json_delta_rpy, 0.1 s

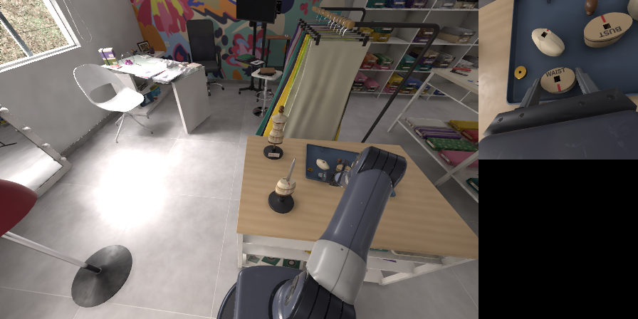R 686 -283 772, 70 -4 -71, -6 -100 -1, 66. Base. Head 6 45. Camera 22 160 1535, 70 7 -71, 10 -100 0

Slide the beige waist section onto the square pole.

{"arm": {"grip": 0.52}}
